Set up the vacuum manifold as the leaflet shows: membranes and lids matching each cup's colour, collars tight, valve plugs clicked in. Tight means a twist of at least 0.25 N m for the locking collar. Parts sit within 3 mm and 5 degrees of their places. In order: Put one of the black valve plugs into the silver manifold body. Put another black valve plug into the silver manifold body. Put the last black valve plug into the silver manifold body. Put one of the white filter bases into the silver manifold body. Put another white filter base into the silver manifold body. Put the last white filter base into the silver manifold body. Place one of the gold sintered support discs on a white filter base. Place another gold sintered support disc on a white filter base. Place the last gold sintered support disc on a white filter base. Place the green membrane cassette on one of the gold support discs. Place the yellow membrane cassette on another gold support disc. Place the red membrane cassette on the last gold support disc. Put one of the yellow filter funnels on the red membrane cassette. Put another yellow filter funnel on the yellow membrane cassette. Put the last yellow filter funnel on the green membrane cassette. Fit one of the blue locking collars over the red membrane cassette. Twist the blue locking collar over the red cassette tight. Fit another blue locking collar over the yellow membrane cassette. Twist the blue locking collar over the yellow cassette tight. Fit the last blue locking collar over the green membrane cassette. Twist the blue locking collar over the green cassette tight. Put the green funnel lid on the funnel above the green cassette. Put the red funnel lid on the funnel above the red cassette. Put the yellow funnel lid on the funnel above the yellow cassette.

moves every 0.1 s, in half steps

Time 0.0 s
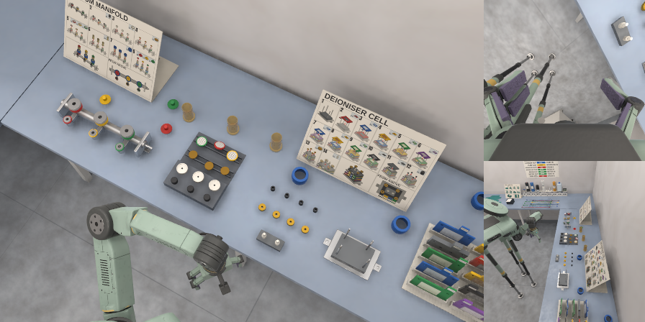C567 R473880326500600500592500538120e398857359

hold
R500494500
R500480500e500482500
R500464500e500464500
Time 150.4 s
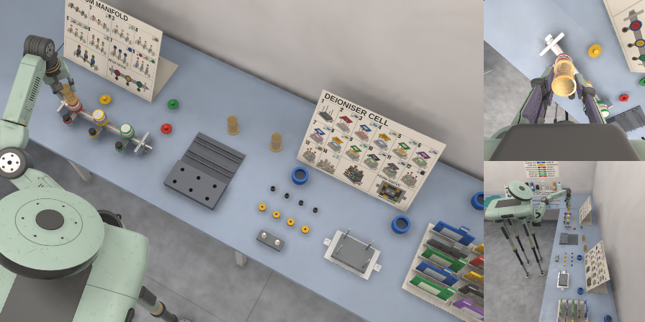C567 R339896489500600500593500537036e324859404

R496510500
hold
hold
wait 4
R503502499
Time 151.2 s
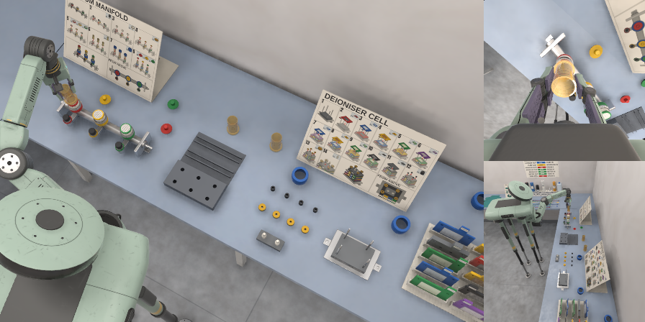C567 R339897489500600500593500537036e323859404

R503506499
R501510498
R500512500
R500512500
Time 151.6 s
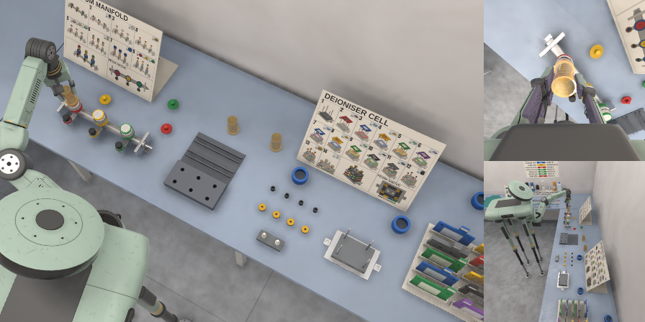C567 R339899489500600500593500537036e323860403

R500510500
R500510500
R500510500
hold
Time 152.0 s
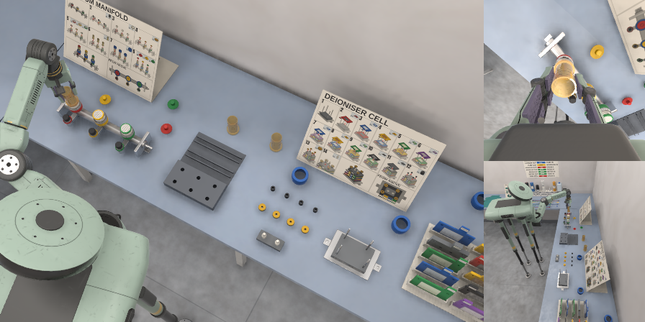C567 R339900489500600500593500537036e322861403

R499502502500500500500
hold
hold
hold
hold
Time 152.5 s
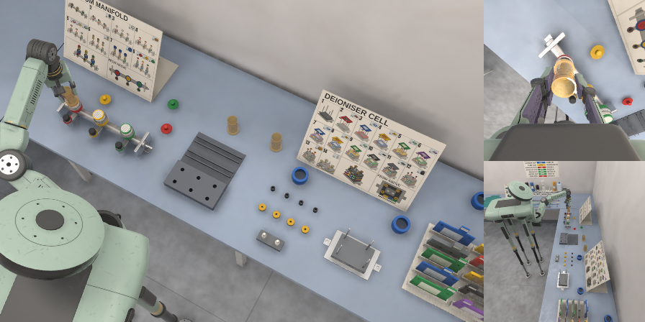C567 R339900489500600500593500537036e322861403

R500498500
hold
R500494500
R500488500
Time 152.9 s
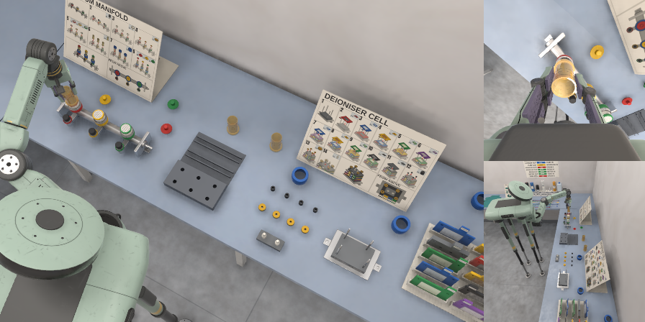C567 R339899489500600500593500537036e322861403

hold
R500496500
R500500500
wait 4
R500502500
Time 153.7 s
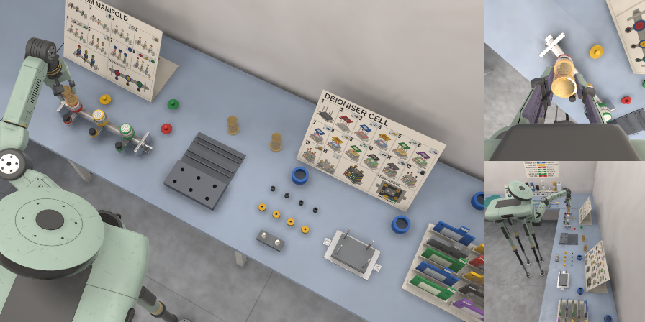C567 R339898489500600500593500537036e323860403

R500504500
R497508501
R497512501
R500512500
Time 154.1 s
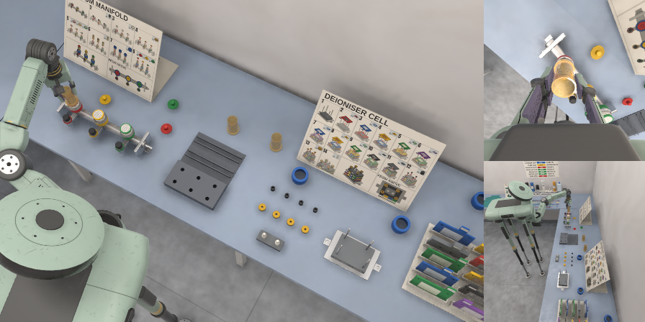C567 R339900489500600500593500537036e322861403

R500510500
R500504500
R500502500
hold
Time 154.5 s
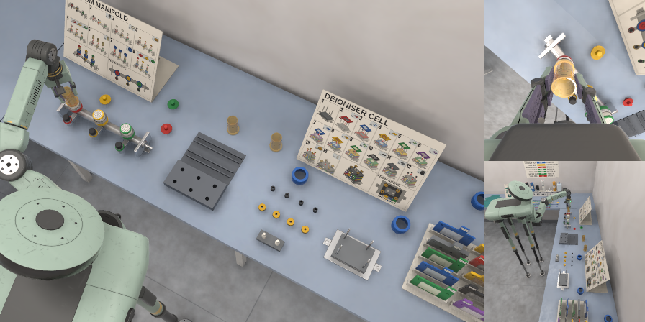C567 R339901489500600500593500537036e322861403

hold
R500502500500500500516
hold
hold
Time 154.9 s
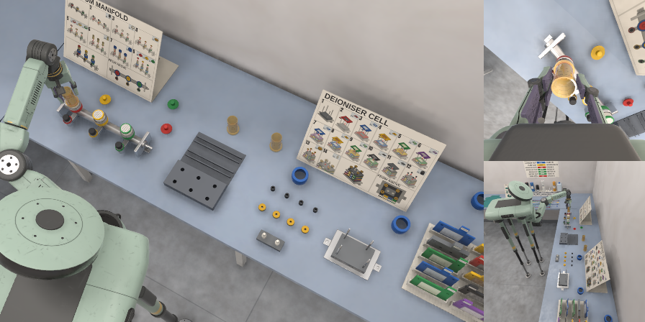C567 R339901489500600500593500537047e322861403

hold
hold
hold
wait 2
R500488500
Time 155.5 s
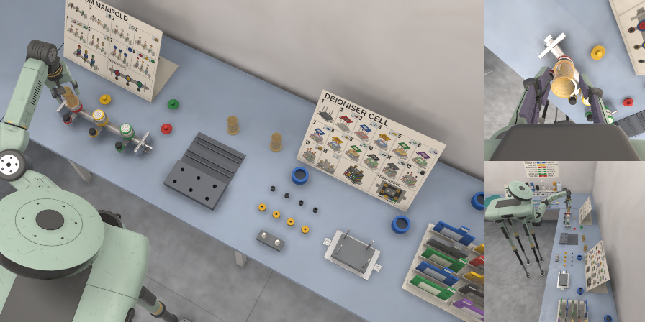C567 R339901489500600500593500537052e322861403

R502472501
R504446500
R511428498
R539424494500502500500
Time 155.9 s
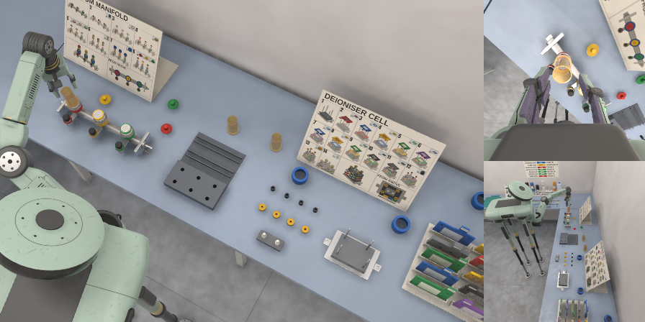C567 R341889489500600500593500537053e325856404

R568432490500506500500
R588450489500506500500
R599468487498506499500
R604482487498506499500
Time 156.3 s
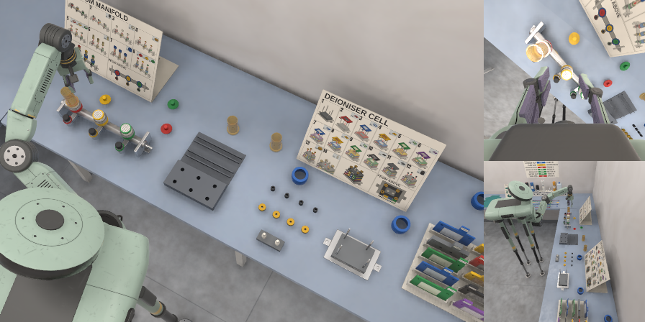C567 R360879486500600500595500532053e330850407

R608490486500508500500
R606496486500506500500
R606500486500506500500
R606506487500508500500
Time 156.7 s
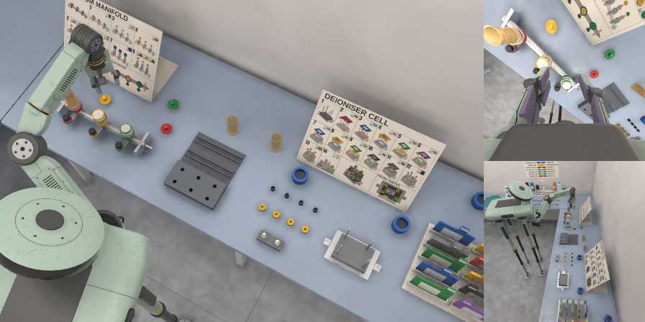C567 R383878483499600500596501528053e336848411

R608508486499508497500
R606512486499506497500
R602514486500506500500
R605516485500506500500e547494529
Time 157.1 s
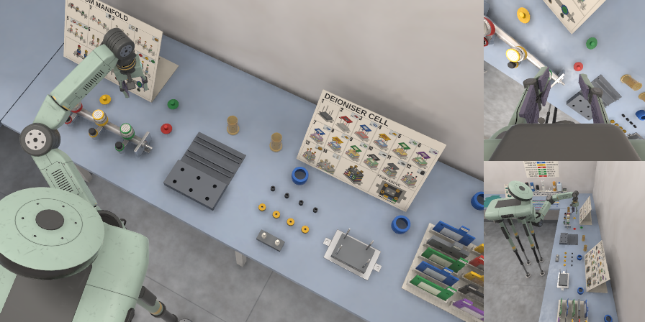C567 R406881481499600500597501523053e345848418

R605518485501506498500e549494528
R605522485501508498500
R604524487501508498500
R603524489500506500500
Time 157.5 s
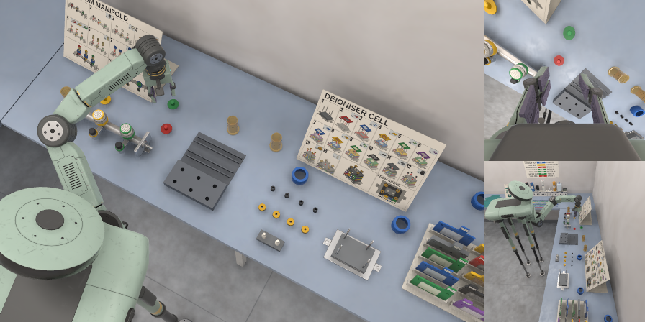C567 R429886478499600500598501518052e357847425

R604526487500506500500
R602530486501506498500
R600532485499506497500
R599534487501506498500
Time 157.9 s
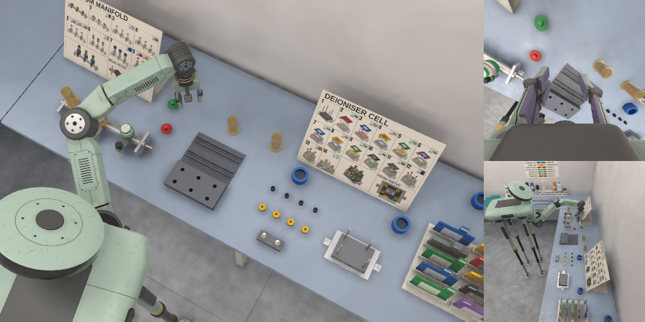C567 R451892475500600500599500514053e372850431

R601538488500506500500
R597542488500506500500
R593546487501506498500
R586552488501506498500
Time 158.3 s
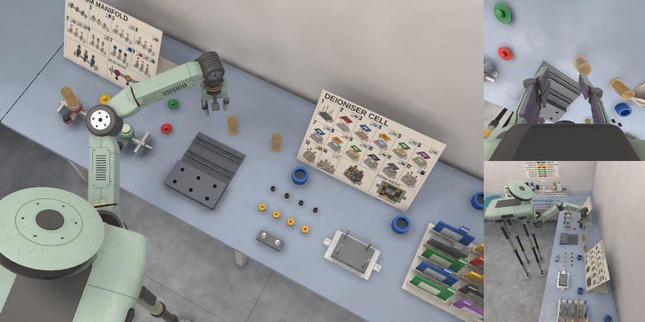C567 R471901472499600499600501509053e389854436

R573552490501506498500
R557552492
R536546495503502499500
R518534498
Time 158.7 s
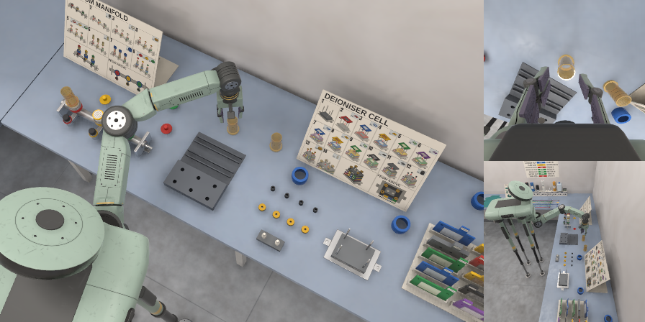C567 R482912471499600500600501506052e399860437

R508520501
R502510501
hold
hold
R500500500
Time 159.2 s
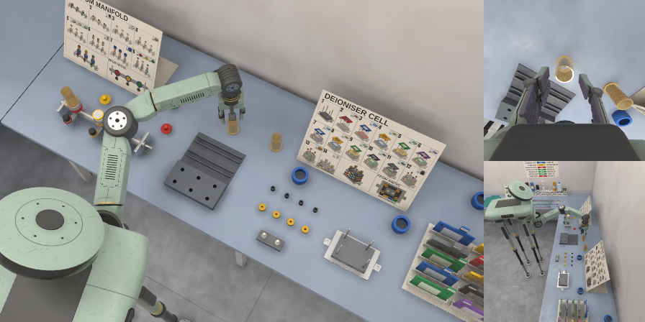C567 R483914471500600500600500507053e399861438

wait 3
R500506500
R500516500
R500528500
R500536500
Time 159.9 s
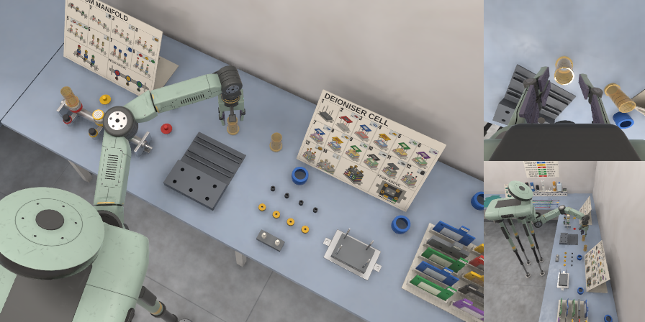C567 R483917471500600500600500506052e399863438

R498536499
R500530500
R500520500
R500512500
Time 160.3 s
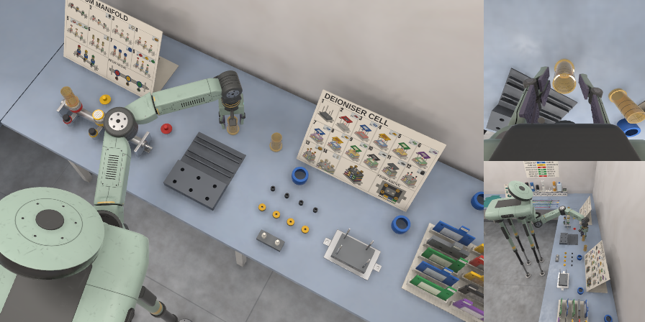C567 R483924471500600500600500506053e398866439

R500506500
hold
R500500500500500500479
hold
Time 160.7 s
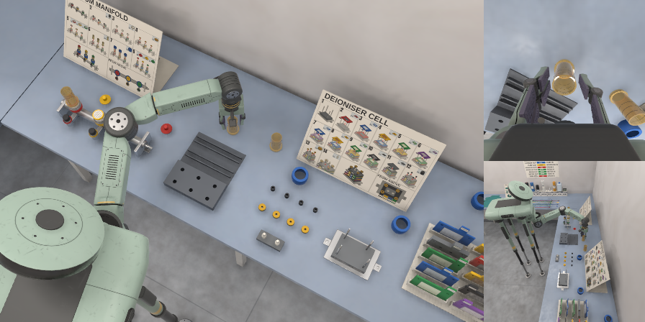C567 R483924471500600500600500506053e398866439

hold
hold
hold
hold
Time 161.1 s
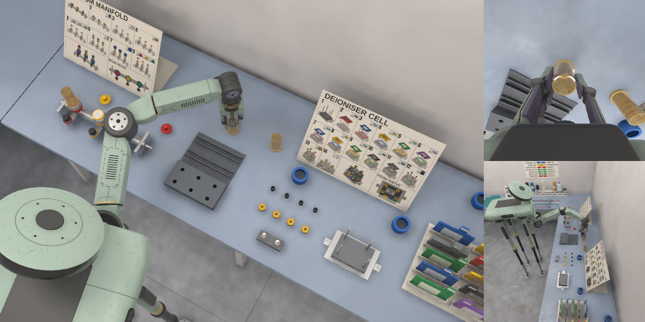C567 R483924471500600500600500506037e398866439

hold
R500500500500500500494
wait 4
R498488499
R494472500
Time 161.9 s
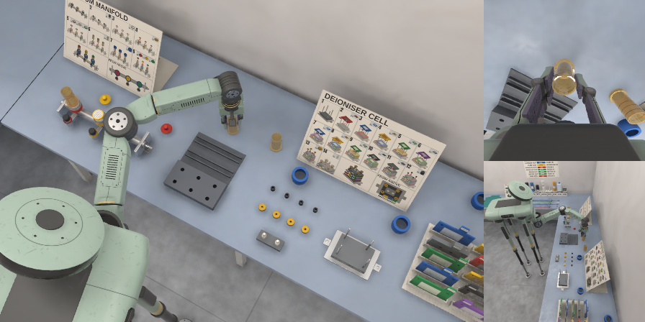C567 R482923471500600500600500506036e398866439

R474448501
R450434502
R425432505
R408440505
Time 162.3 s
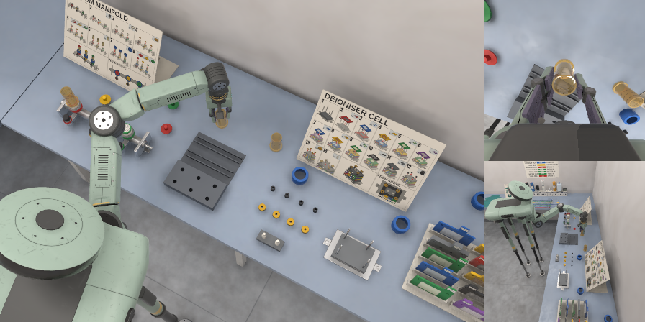C567 R470910471500600501600500506036e389859437

R398450503
R393458504e412474479
R393464504e414476473
R389466504
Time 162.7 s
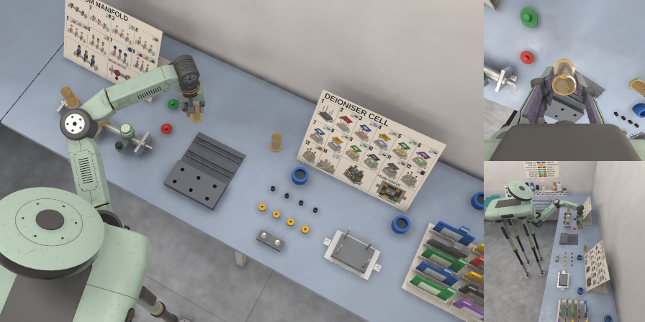C567 R448901472500600501600500506036e370854433

R389470504
R388474506
R388478506
R386480505
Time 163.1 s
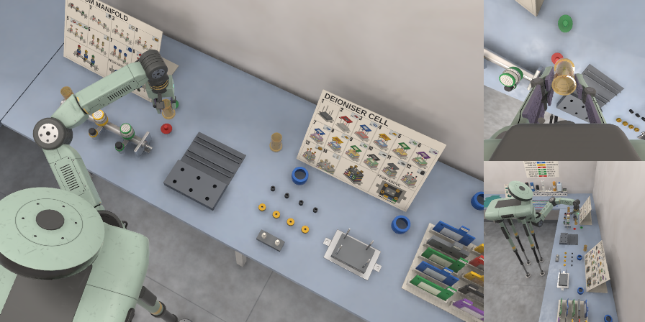C567 R424895473500600501600500506036e352852425

R386482505
R389484504
R386486505
R384490506
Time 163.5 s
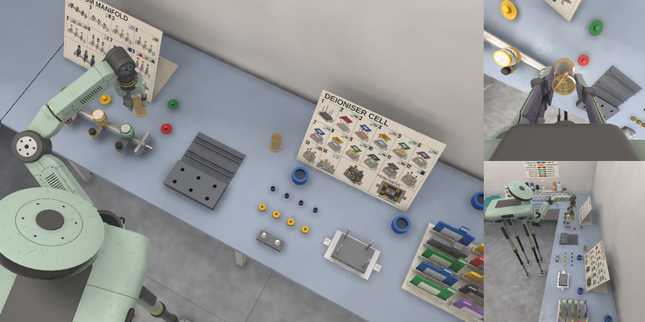C567 R400892474500600501600500506036e337853415

R384494506
R385496505e450504453
R393500504
R402506505499502502500
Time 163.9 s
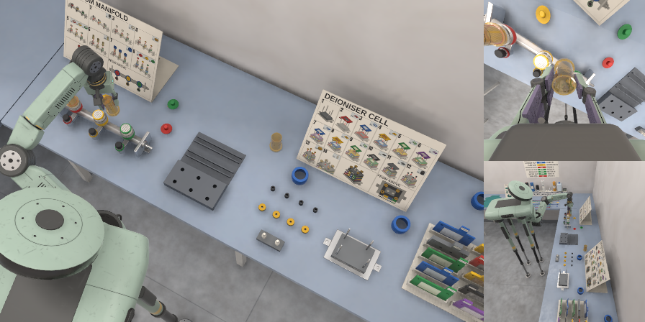C567 R376892474500600500600500506036e326855405

R415514503
R437520503
R461520502
R482518502
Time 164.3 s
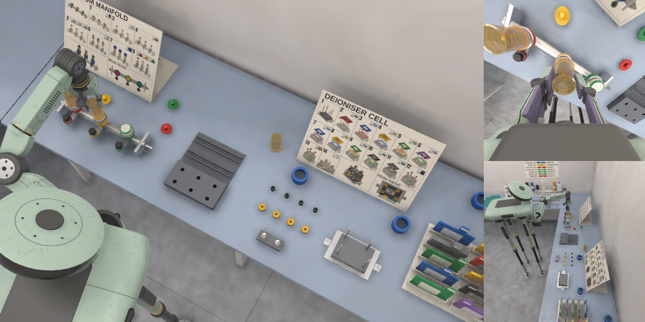C567 R364896475500600500600500506036e321859400

R496510500
hold
hold
R500500500
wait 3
R500502500
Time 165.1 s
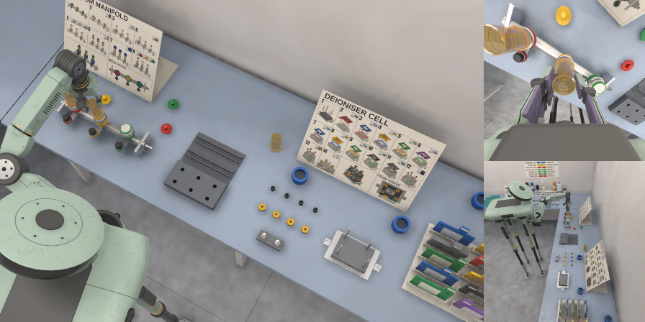C567 R364897475500600500600500506036e320859400

R500504500
R500508500
R500510500
R500510500
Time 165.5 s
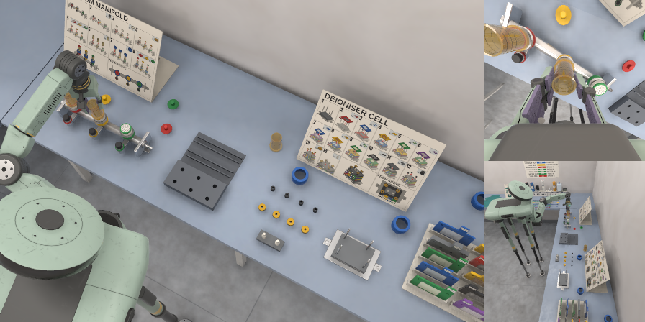C567 R364898475500600500600501506036e320860400

R500510500
R500512500
R500500500
R500500500
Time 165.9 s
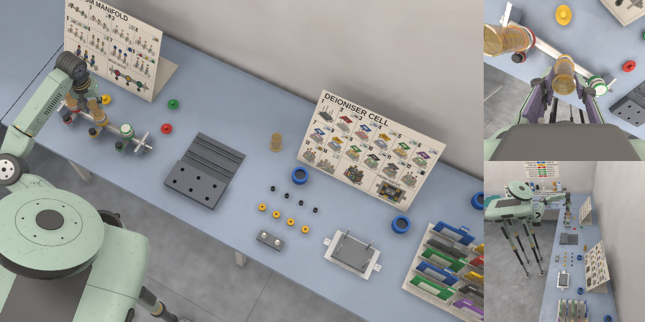C567 R364898475499600500600501506036e320860400

hold
hold
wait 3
R500492500
R500488500
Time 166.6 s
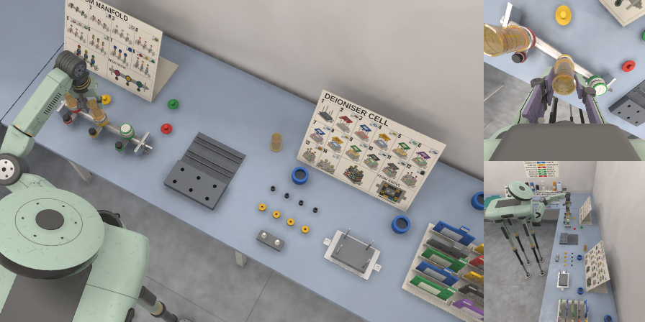C567 R364898475500600500600500506036e320860400

R500490500
hold
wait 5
R500502500
R501506498
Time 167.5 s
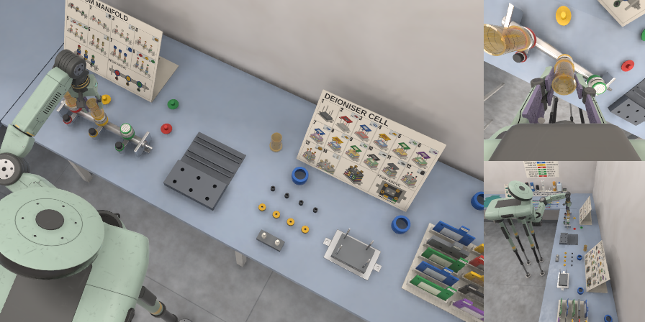C567 R364897475500600500600500505036e320860400

R501508498
R500510500
R500512500
R500512500
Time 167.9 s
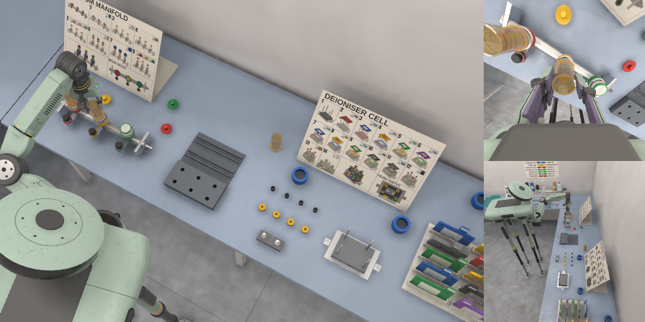C567 R364899475499600500600501506036e320861400

hold
R500504500
hold
hold
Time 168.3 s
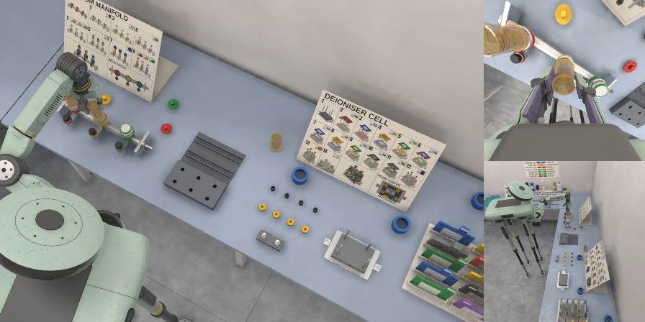C567 R364900475499600500600501506036e320861399

R500502500500500500515
hold
hold
hold
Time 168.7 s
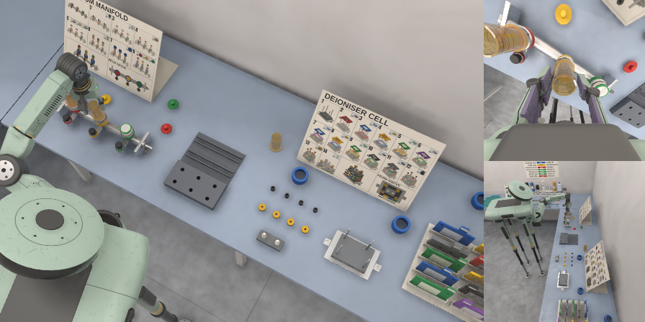C567 R364900475499600500600501506050e319861399

hold
hold
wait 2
R500486500
R502470501
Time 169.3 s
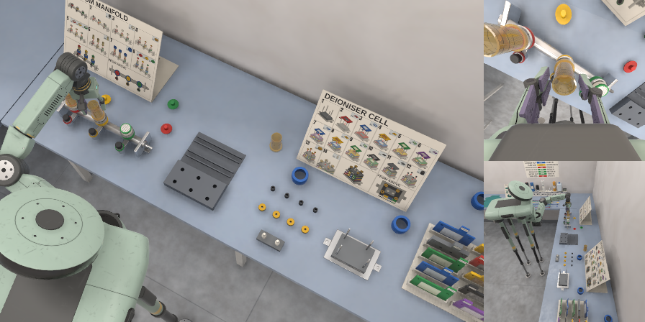C567 R364899475499600500600501506052e320861399

R513448499
R529432496
R561440492500502500500
R591458486
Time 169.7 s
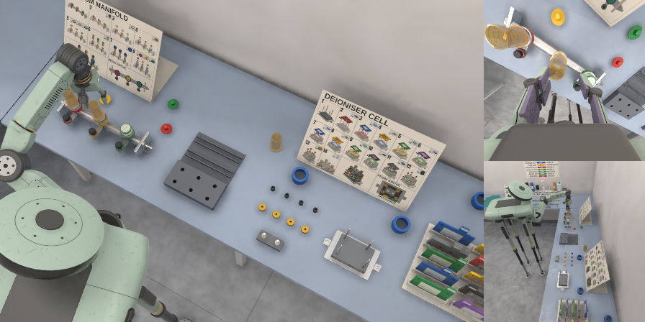C567 R371887474500600500600500505052e324854402

R609478484500504500500
R609486484
R613492484498504499500
R610498483e552480537
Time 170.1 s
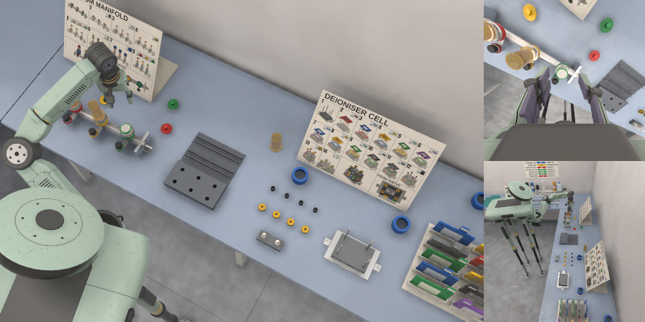C567 R394883471499600500600501503052e334850410

R612502483500502500500
R612502483501504498500
R611504485501504498500
R611508485
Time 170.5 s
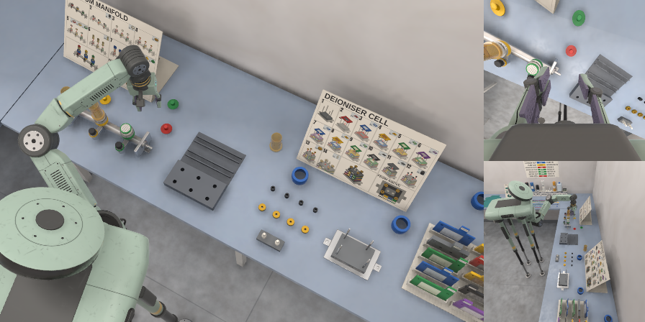C567 R418884467499600500600501500052e346847419

R612508483500502500500
R610510483501504498500
R612512483501504498500
R609514484501504498500e582496527
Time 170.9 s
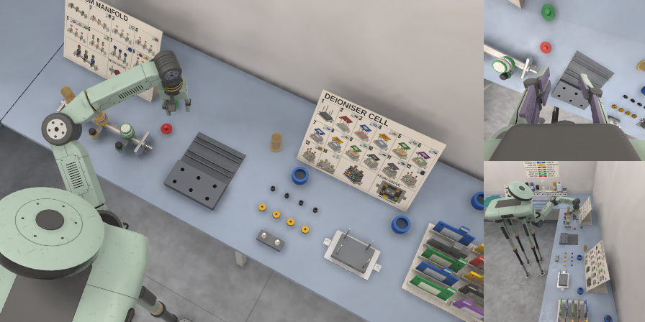C567 R442886464499600500600501498052e363846427

R608516486e583496524
R609518484501504498500
R612518483
R609520484501502498500
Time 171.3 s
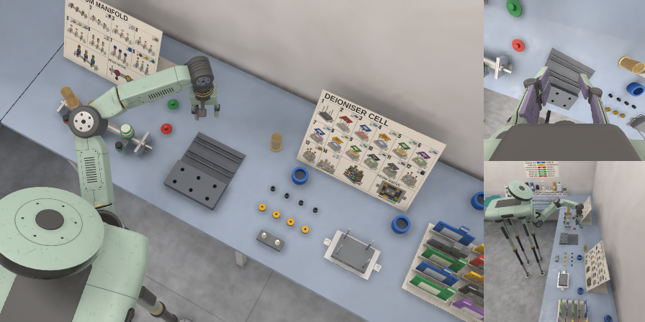C567 R466889461499600500600501496052e382846432

R609522484501502498500
R606526486501504498500
R606528486
R608532486501504498500
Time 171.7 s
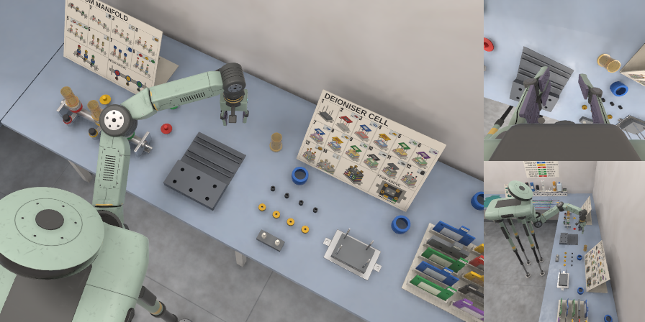C567 R489895458500600500600500494052e404850433

R605536485
R605540485
R598546486502502501500
R588550489503504499500
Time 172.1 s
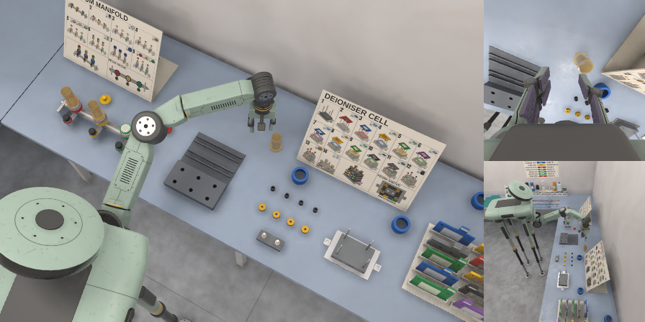C567 R511903454499600499600501492052e426856429

R565550493
R544546498
R523538501
R509524499
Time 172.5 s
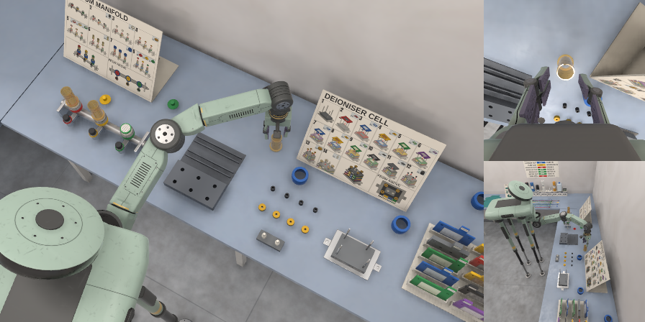C567 R521912453499600500600501491052e436862426

R502512501
R499502502500500500500
hold
hold
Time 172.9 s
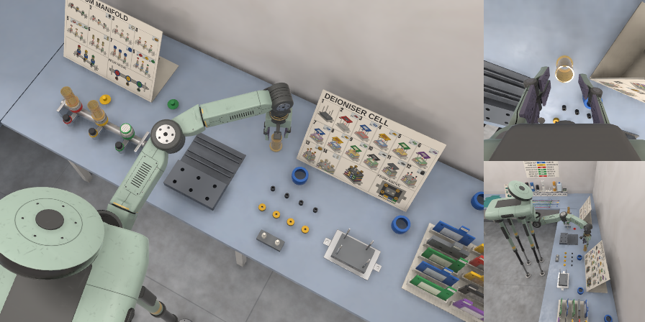C567 R522914453500600500600500491052e436863426

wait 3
R500506500
R500516500
R500530500
R500538500
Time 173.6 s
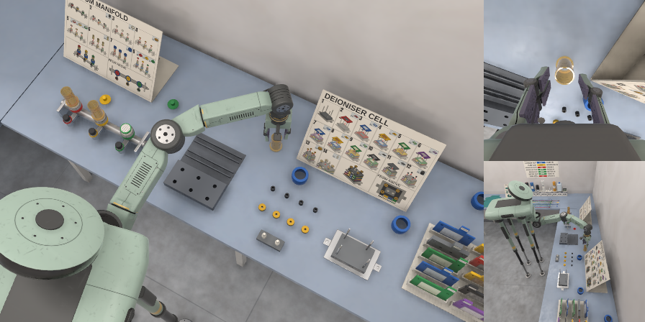C567 R522917453500600500600500491052e436864427

R500538500
R500530500
R500520500
R500514500
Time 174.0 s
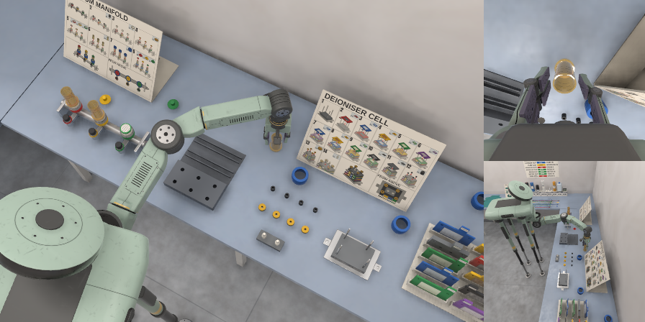C567 R522924453500600500600500491052e435867428

hold
hold
R500498500500500500480
hold
